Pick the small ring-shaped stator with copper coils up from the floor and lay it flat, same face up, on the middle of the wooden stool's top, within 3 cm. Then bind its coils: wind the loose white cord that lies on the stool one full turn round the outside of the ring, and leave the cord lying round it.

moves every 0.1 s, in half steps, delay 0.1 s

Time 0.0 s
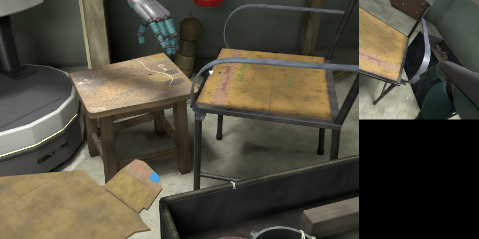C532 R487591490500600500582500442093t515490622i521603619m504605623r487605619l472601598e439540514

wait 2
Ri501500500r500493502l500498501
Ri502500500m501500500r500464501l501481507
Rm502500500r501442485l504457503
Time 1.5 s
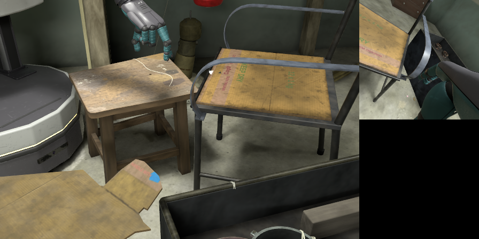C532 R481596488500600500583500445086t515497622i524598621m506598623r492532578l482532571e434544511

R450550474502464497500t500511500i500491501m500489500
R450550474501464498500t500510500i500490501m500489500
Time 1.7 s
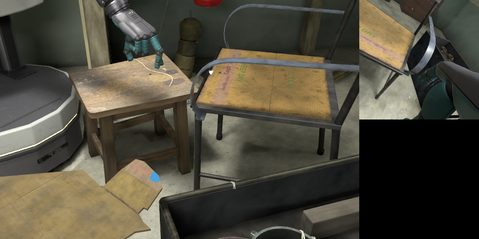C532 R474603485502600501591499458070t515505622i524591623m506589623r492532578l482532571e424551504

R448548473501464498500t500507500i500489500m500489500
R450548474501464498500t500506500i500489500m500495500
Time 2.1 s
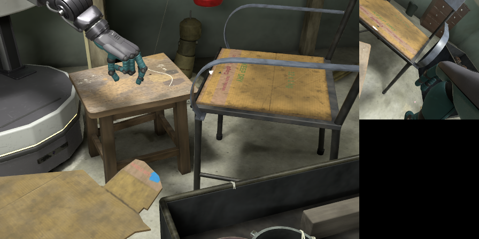C532 R465612480503600502598498481050t515514622i524579623m506579623r492532578l482532571e416558496

R449550479502464497500t500499500i500497500
R448552483501464498500t501512497i499488499m500490498r500499496l501500497
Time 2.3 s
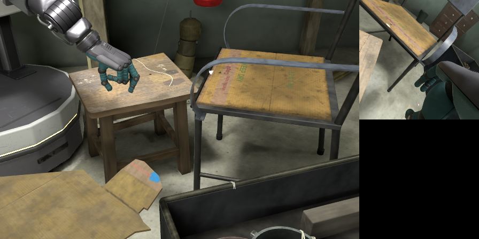C532 R459618478503600503600497495044t515518622i524578623m506576623r492532578l482532571e412563490

R449552486501464498500t500498500i500498500m500499500r500500499l500501500
R448552488503464500500t500501500
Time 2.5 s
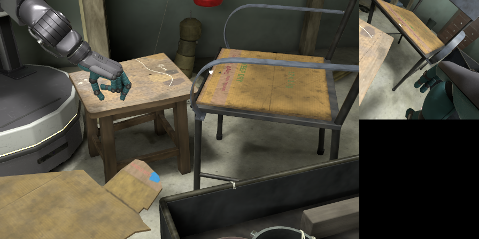C532 R453623476504600504600496508039t515519622i524573623m506573623r492531577l482532570e407568485

R448552491503464500500r500500502
R449552493501464498500i500502500m500502500l501500501
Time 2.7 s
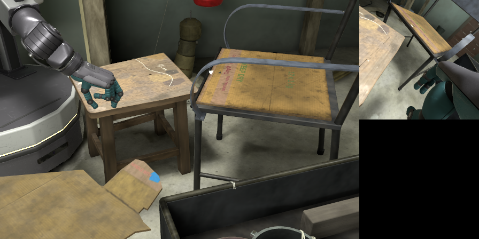C532 R448629475504600505597495522038t515520622i524572623m506573623r492531577l481532570e404573481

R449552496501464498500
R448554501503462500500
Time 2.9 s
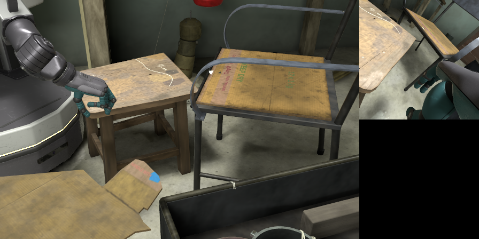C532 R442635475505600506594493535039t515520622i524574623m506574623r492531578l481533570e400578477

R447554502503462500500
R448554505502464501500
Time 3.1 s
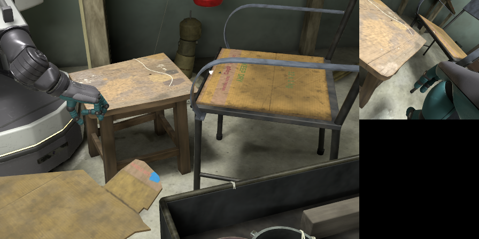C532 R436640475505600507588492548039t515520622i524574623m506574623r492531579l482532571e398583473

R450552509500464500500
R449552513501464498500
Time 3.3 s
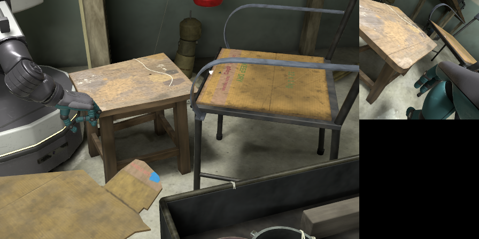C532 R429648476504600509578491562039t515520622i524574623m506575623r492531579l482532571e394591470

R450552516503464500500
R450550519502464501500
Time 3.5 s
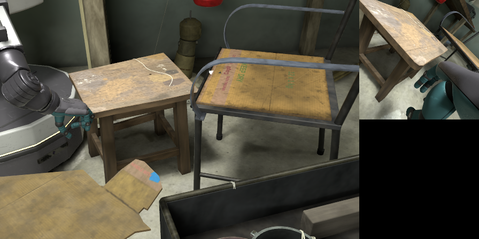C532 R425652477505599509571490569039t515520622i524574623m506575623r492531579l482532571e393594469

R452550520502464501500
R452550523500462500500
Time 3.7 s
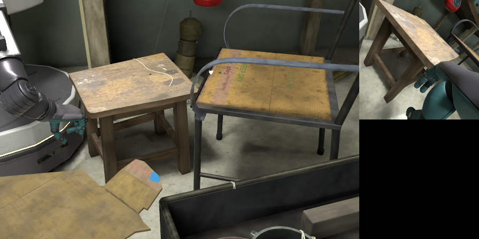C532 R420657479504599510561489578039t515520622i524574623m506575623r492531579l482532571e392599468

R453552526500462500500
R452550527503464500500
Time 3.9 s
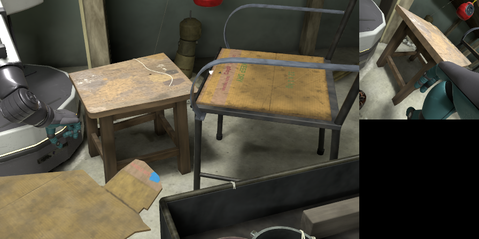C532 R414663482503599511550489586039t515520622i524574623m506575623r492531579l482532571e391604469

R452550527503464500500
R454550527500462500500
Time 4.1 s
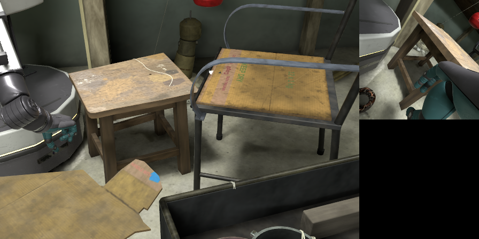C532 R409668485503599512537487592039t515520622i524574623m506575623r492531579l482532571e390609470

R454548527500462500500
R452550527500464500500
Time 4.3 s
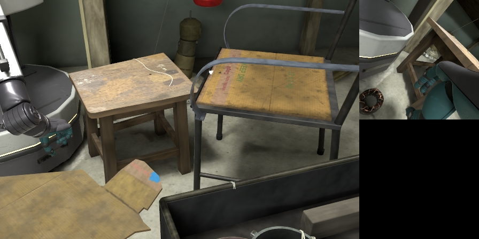C532 R403675489502599513521487597039t515520622i524574623m506575623r492531579l482532571e389616472

R452550527500464500500
R460542523502468501500
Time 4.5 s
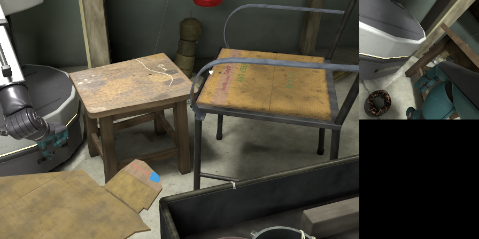C532 R399679491501599513511487599039t515520622i524574623m506575623r492531579l482532571e388618473

R470532518502476501500
R483520510500484500500
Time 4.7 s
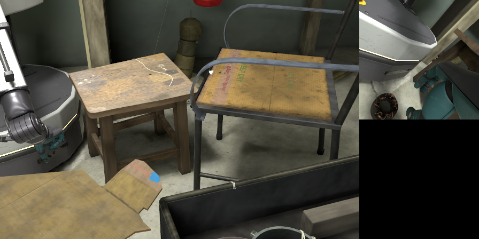C532 R394684494500599514498486599039t515520622i524574623m506575623r492531579l482532571e388623476

hold
hold
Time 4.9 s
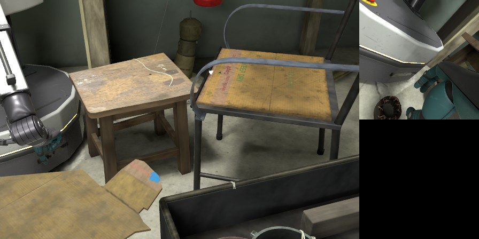C532 R392687495500599514491486599039t515520622i524574623m506575623r492531579l482532571e388625477

R500500500
R500504500
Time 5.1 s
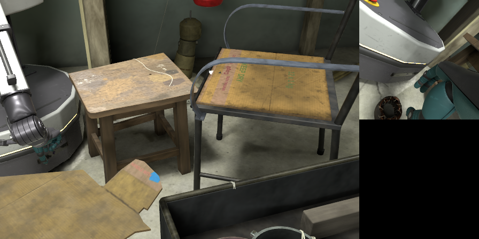C532 R392687495499599514491486599039t515520622i524574623m506575623r492531579l482532571e388625477

R500516500e500516500
R500530500e500530500
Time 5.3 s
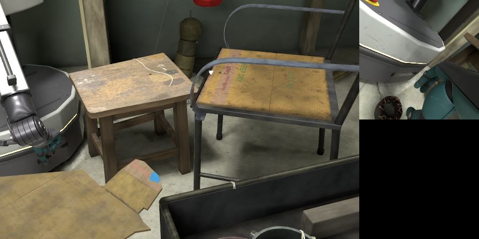C532 R392687495499599514491486599039t515520622i524574623m506575623r492531579l482532571e388625477

R500542500e500542500
R500550500e501550498
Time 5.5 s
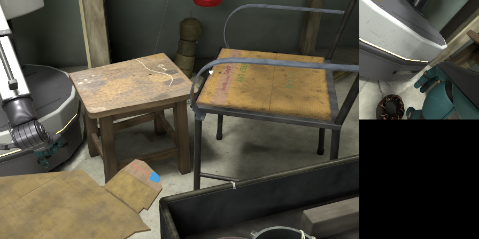C532 R392693496499599514492486599039t515520622i524574623m506575623r492531579l482532571e388631477

R500560500e501558498
R500556500e501554498
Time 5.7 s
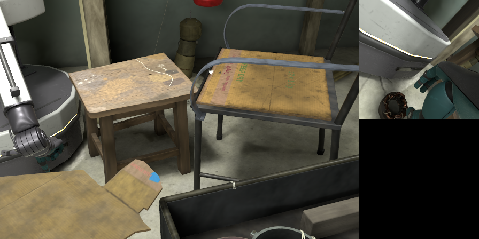C532 R392699496499599514492486599039t515520622i524574623m506575623r492531579l482532571e388637477

R500548500e501548498
R500542500e500542500
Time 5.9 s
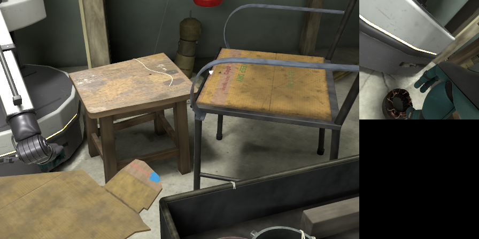C532 R392703496499599514492486599039t515520622i524574623m506575623r492531579l482532571e388640477

R501544498e501544498
R501546498e501546498
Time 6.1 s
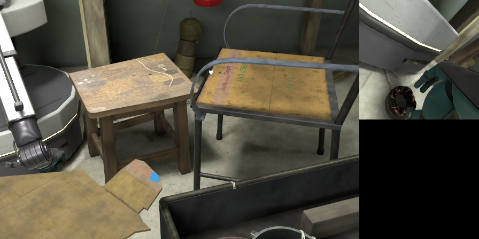C532 R392708496499599514492486599039t515520622i524574623m506575623r492531579l482532571e388645477

R500542500e500542500
R500532500e497534500
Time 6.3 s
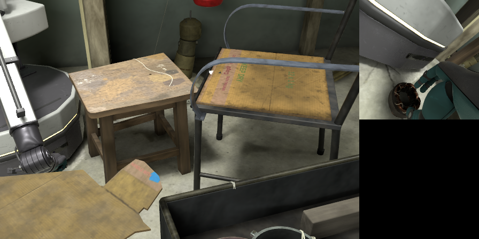C532 R392713495499599514492486599039t515520622i524574623m506575623r492531579l482532571e388650477

R500516500
hold
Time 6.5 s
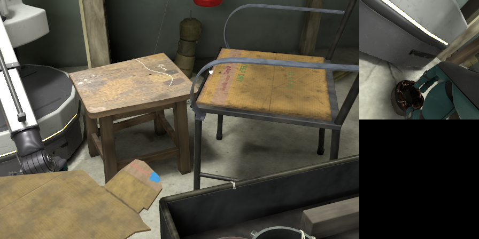C532 R392716495499599514492486599039t515520622i524574623m506575623r492531579l482532571e388654477

hold
hold
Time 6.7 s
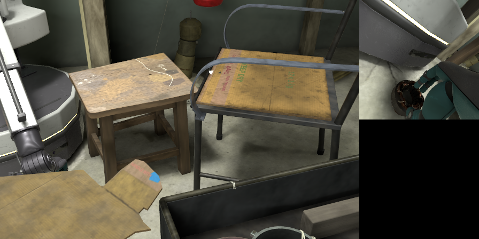C532 R392716495499599514492486599039t515520622i524574623m506575623r492531579l482532571e388654477

hold
R500504500
R500518500
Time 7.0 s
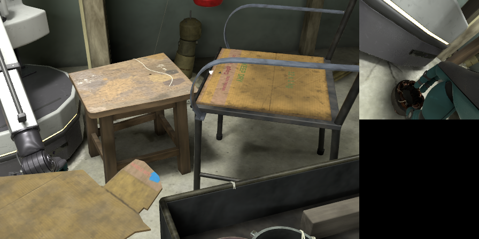C532 R392716495499599514492486599039t515520622i524574623m506575623r492531579l482532571e388654477

R503532500
R503544500
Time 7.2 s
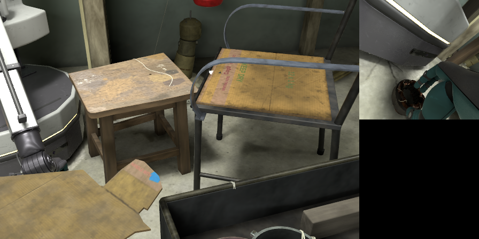C532 R392718496499599514492486599039t515520622i524574623m506575623r492531579l482532571e388656477

R503548500
R500540500
